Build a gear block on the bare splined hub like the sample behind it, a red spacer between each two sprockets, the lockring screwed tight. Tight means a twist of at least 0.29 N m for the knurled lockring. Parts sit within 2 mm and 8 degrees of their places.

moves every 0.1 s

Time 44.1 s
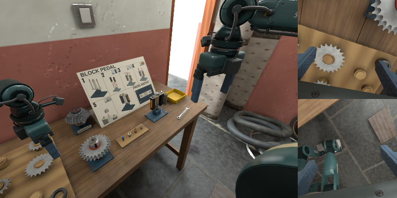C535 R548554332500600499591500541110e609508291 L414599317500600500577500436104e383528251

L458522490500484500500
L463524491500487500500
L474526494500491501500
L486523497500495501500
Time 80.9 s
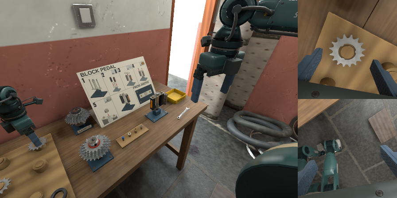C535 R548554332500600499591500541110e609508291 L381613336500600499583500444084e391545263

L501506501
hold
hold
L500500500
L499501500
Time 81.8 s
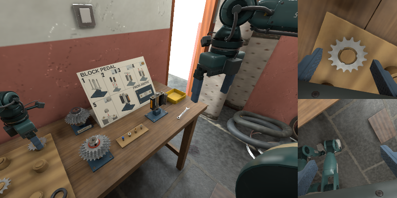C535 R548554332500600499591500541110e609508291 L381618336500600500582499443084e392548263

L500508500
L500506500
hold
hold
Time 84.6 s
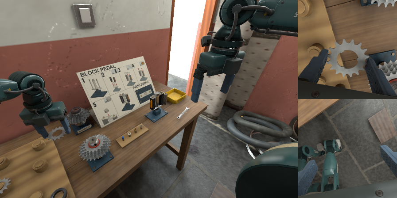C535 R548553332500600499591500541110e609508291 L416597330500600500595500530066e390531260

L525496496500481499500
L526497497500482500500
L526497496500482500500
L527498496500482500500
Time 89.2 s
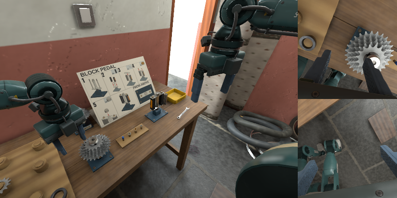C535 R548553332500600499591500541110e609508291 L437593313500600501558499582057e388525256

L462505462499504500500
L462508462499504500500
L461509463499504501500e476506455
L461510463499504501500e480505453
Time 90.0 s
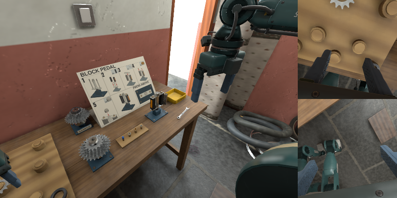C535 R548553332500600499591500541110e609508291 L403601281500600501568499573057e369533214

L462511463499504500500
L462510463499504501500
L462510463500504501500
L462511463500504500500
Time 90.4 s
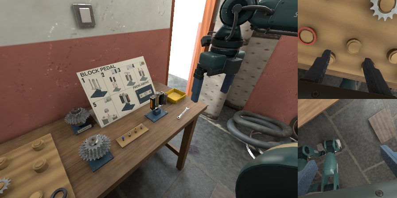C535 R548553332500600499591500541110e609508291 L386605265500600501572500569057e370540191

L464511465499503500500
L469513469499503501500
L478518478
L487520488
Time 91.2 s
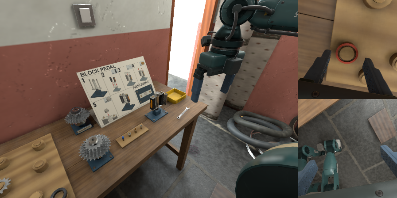C535 R548553332500600499591500541110e609508291 L371616250500600500575500566057e375545177

hold
L500504500
L500509500
L500510500
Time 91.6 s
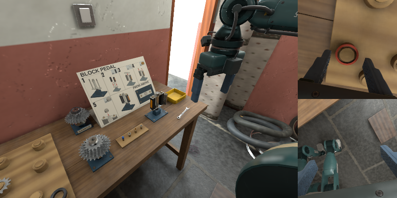C535 R548553332500600499591500541110e609508291 L371618250500600500575500566057e374545177

L499508500
L499506500
L500505500
hold
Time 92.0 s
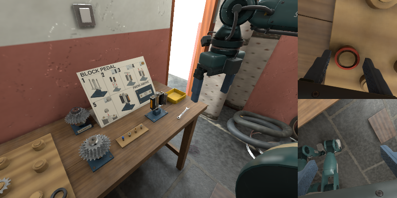C535 R548553332500600499591500541110e609508291 L371621250500600500575500566057e374544178

hold
L500500500500500500460
L500500500500500500460
L500500500500500500460
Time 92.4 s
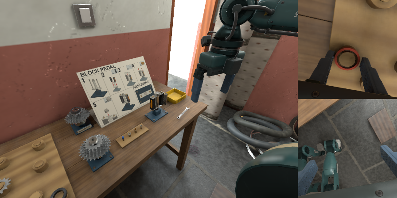C535 R548553332500600499591500541110e609508291 L371621250500600500575500566042e374544178

L500500500500500500460
L500499500500500500490
L500494500500500500490
L501487501500500500490
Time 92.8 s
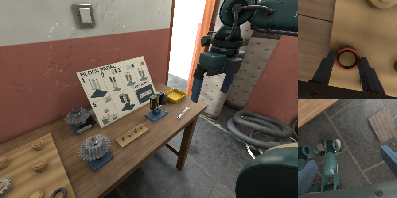C535 R548553332500600499591500541110e609508291 L371620250500600500575500566042e374544178

L505480504
L510474509
L519475519
L529480529
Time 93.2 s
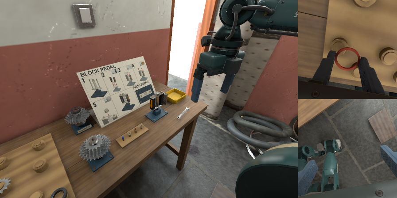C535 R548553332500600499591500541110e609508291 L374612253499600500575500566042e373543180

Re500500500 L535485534e488485539
L536488536
L536489535
L537490535
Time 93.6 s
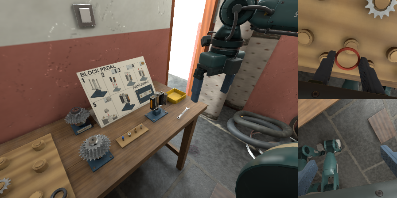C535 R548553332500600499591500541110e609507291 L389605268499600500575501566042e369537199

L537490536
L537490536
L537490536e508486551
L536490535e512485549
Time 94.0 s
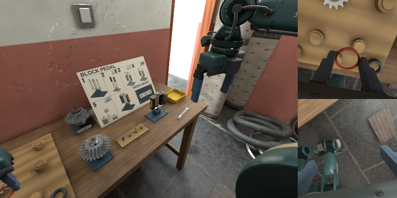C535 R548553332500600499591500541110e609507291 L408601285499600499575501566042e370531221

L536490535
L537490536
L536492535
L536493535
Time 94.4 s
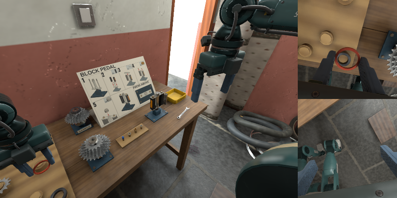C535 R548553332500600499591500541110e609507291 L424596301499600499575501566042e378527242

L537495536
L537497536
L536498535e531498536
L533500532e531500532
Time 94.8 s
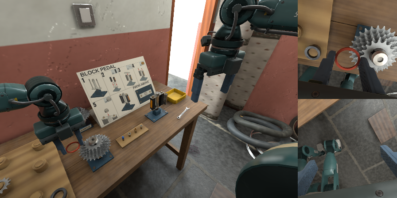C535 R548553332500600499591500541110e609507291 L440595316500600499575501566042e391526260

L527502527e527502525
L521505521
L512507512
L504509504
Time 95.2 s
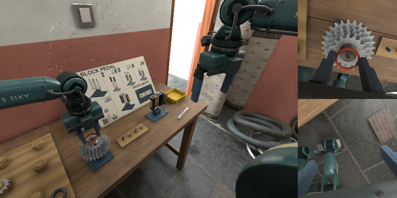C535 R548553332500600499591500541110e609507291 L450597325500600499575501566042e401527269

L500506501
L500502500
hold
hold
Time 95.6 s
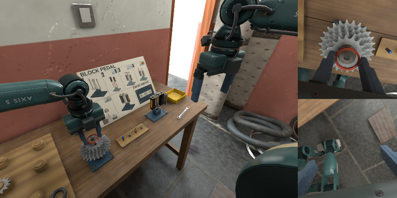C535 R548553332500600499591500541110e609507291 L450598325500600500575500566042e401528269

hold
L499501500
L499503500
L500504500
L500505500
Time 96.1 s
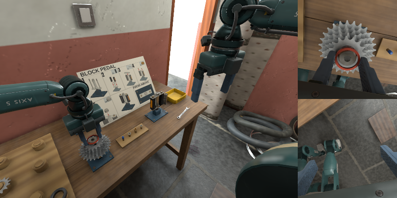C535 R548553332500600499591500541110e609507291 L450600325500600500575500566042e401529269

L500505500
L500505500
L500505500
L500505500
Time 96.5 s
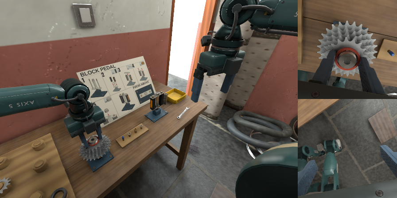C535 R548553332500600499591500541110e609507291 L450602325500600500575500566042e401530270

L500505500
L500504500
L500502500
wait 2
L500501500500500500510
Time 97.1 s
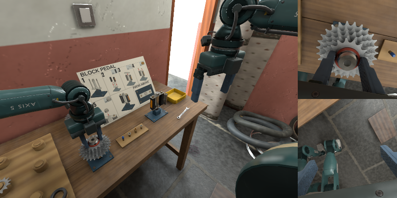C535 R548553332500600499591500541110e609507291 L450603325500600500575500566042e401531270

hold
hold
hold
L500497500500500500525
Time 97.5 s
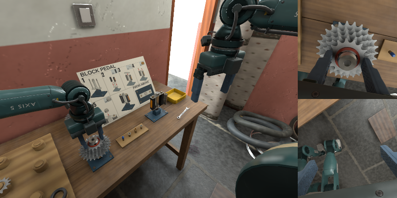C535 R548553332500600499591500541110e609507291 L450603325500600500575500566051e401531270

L500488500
L497480499
L492476496
L481480491500501500500
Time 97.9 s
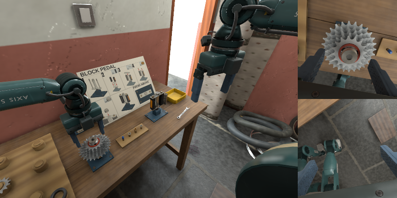C535 R548553332500600499591500541110e609507291 L448596325500600500575500566076e400527268

L466489484500502500500
L455498479500503500500
L450503478500504500500
L450506478499504500500
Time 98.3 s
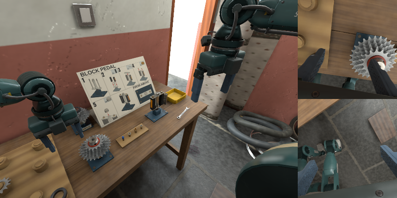C535 R548553332500600499591500541110e609508291 L430593317500600501578500562076e387526255

L451509477499504500500e474505465
L451512477500504500500e477505464
L451513478500504500500
L452513478499504500500
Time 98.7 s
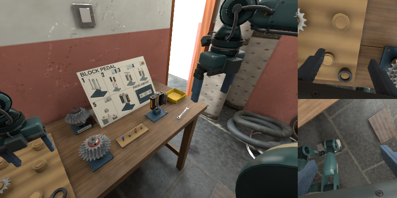C535 R548553332500600499591500541110e609508291 L408598307500600500582500558076e376529239

L452513478500504500500
L452514478500504501500
L454515479500503501500
L462517483500502500500
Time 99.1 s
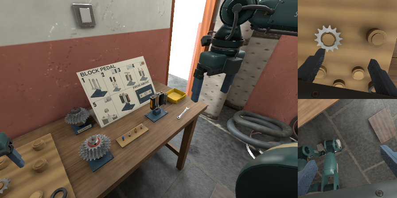C535 R548553332500600499591500541110e609508291 L388604298500600500585500553076e371534225

L473521488500502500500
L485521494e499503497
L495516498e500503502
L499509500e500503501
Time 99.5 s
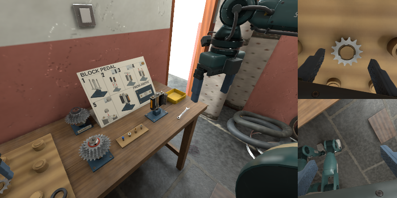C535 R548553332500600499591500541110e609508291 L380613294500600500586500551076e370537222

hold
L500501500
hold
hold
L500505500499499500500
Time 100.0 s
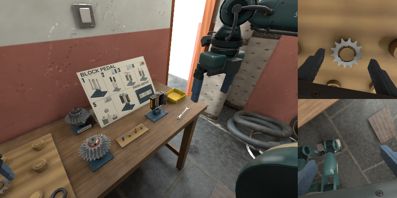C535 R548553332500600499591500541110e609508291 L380614294500600500586500551076e370537222

L500510499499498500500
L500512499500497500500
L500510500
L500508500
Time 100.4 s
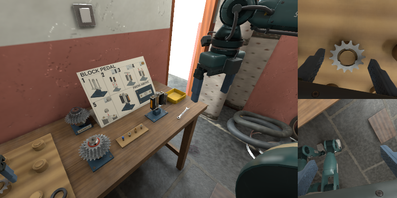C535 R548553332500600499591500541110e609508291 L380618294500600500584500554076e370539223

L500505500
hold
hold
L501500500500500500460
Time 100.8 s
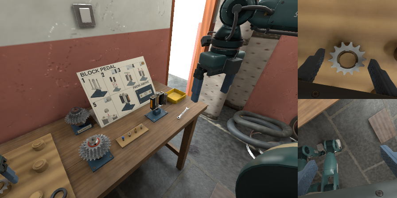C535 R548553332500600499591500541110e609508291 L380619294500600500584500554076e370540223

L501500500500500500460
L500500500500500500460
L500500500500500500460
L500500500500500500490
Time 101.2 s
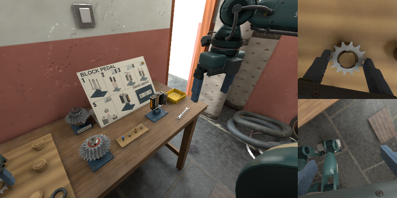C535 R548553332500600499591500541110e609508291 L380619294500600500584500554058e370540223

L500500500500500500490
L500499500500500500490
L500494500
L501487501
L505479502500503500500
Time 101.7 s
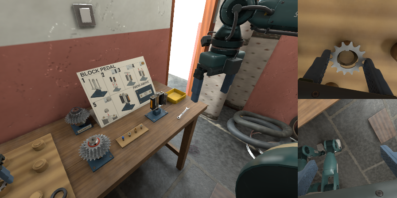C535 R548553332500600499591500541110e609508291 L380616294500600500585500553058e370539223

L511474505499506500500
L521474510499510500500
L531478514500515500500
L536483516500517500500e507489522
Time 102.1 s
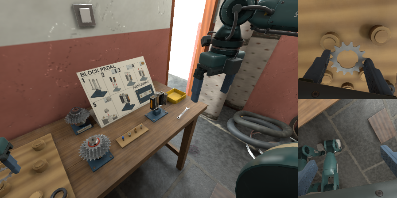C535 R548553332500600499591500541110e609508291 L391605299500600500593500537058e371535226

L536487517500518500500
L534489516500517500500
L533490515500517500500
L533490515500518500500
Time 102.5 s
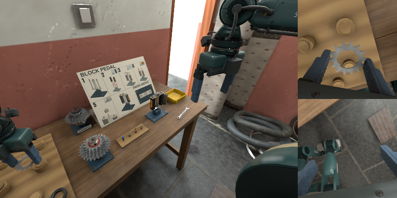C535 R548553332500600499591500541110e609508291 L406600306499600499599501511058e375532237

L532491515500518500500
L531492514500517500500
L532492514500517499500
L532494515500517500500e516494524
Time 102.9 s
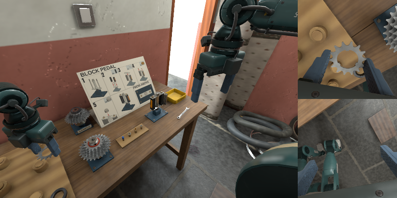C535 R548553332500600499591500541110e609508291 L420597312500600499599500485058e380530247

L533495516500518500500
L535496516500518500500
L537498517500517500500
L538499518501516500500
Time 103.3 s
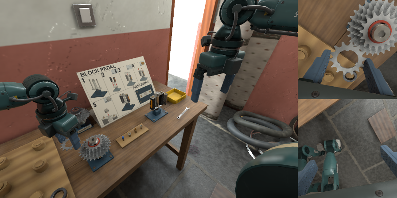C535 R548553332500600499591500541110e609507291 L436595319499600499591500459058e389529259

L538500518501515500500
L534502515500512500500
L526505512500508500500
L515508507
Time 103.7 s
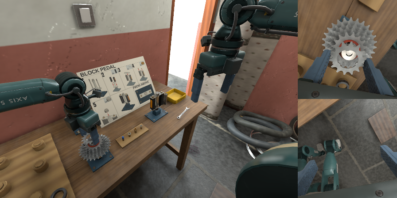C535 R548553332500600499591500541110e609507291 L449597325499600500584501445058e399530268

L506508503
L501506501
L500502500
hold
hold
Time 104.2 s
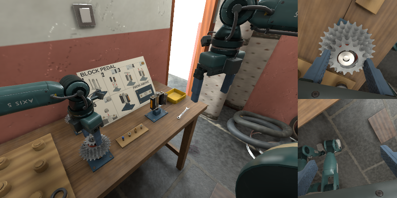C535 R548553332500600499591500541110e609508291 L450599325499600500584501445058e401531270

hold
L499501499
L498501499
L498501499
L499501499
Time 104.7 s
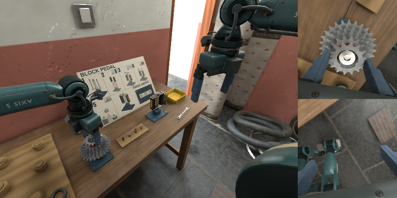C535 R548553332500600499591500541110e609508291 L449599325499600500584501445058e400532269

L499503500
L499504500
L500505500
L500505500
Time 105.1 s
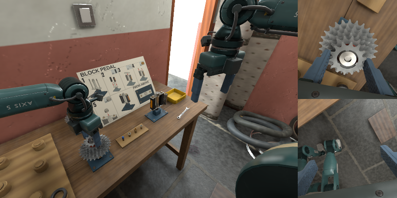C535 R548553332500600499591500541110e609508291 L449601325499600500584501445058e400532269

L500505500
L500504500
L500504500
L500504500
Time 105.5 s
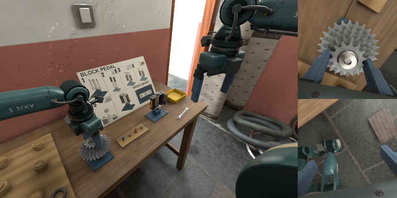C535 R548553332500600499591500541110e609508291 L449603325499600500584501445058e400533269

hold
hold
L500501500500500500512
hold
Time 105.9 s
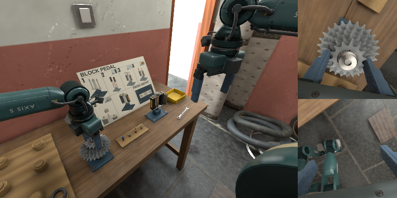C535 R548553332500600499591500541110e609508291 L449603325499600500584501445063e400534269

hold
hold
L500499500
L500492500
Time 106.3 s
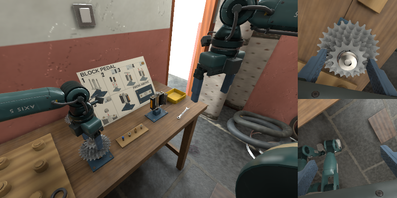C535 R548553332500600499591500541110e609508291 L449603325499600500584501445070e400534269

L500484499500499500490
L499479497
L497478493500498500500e495484493
L493484485500492500500
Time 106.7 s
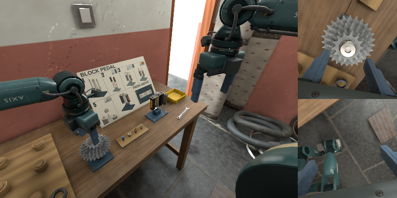C535 R548554332500600499591500541110e609508291 L448594323499600500586501448060e399529268

L489492479500485500500
L488498478500482499500
L490500479500482499500
L491500481499483500500
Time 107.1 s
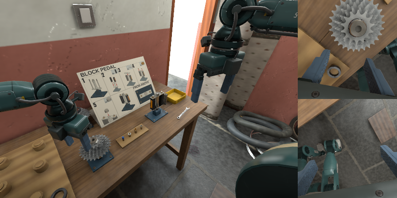C535 R548554332500600499591500541110e609508291 L443593313500600500596500473060e391526260

L491500482499483500500
L492502483500482500500
L492503483500482500500
L492504484500483500500
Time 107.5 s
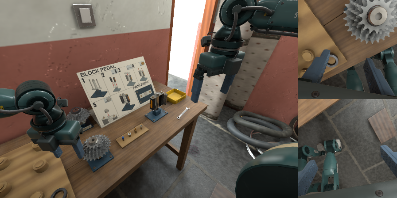C535 R548554332500600499591500541110e609508291 L439594306500600500600500499060e387526255

L492506485500483500500
L493507486500483500500
L493508485500482500500
L493510485500482500500
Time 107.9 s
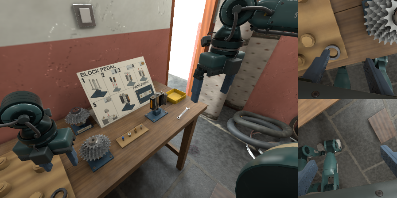C535 R548554332500600499591500541110e609508291 L436597299500600500597500526060e382526249

L493512486500483499500e493501489
L493513486499483499500
L493514486499482500500
L493516486500483500500
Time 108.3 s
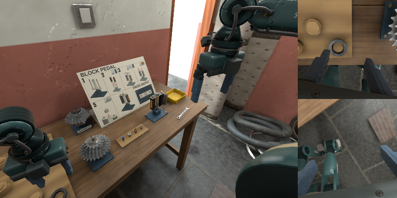C535 R548554332500600499591500541110e609508291 L433603293500600500586500551060e379528245

L493519486500483500500
L494522489500486500500
L496524492500491500500
L498520496500495500500
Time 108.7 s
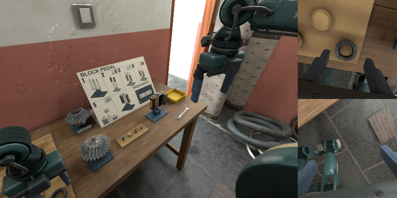C535 R548554332500600499591500541110e609508291 L431613289500600500576500565060e377532242

L499513499
L500506500
hold
L500500500
hold
L500501500
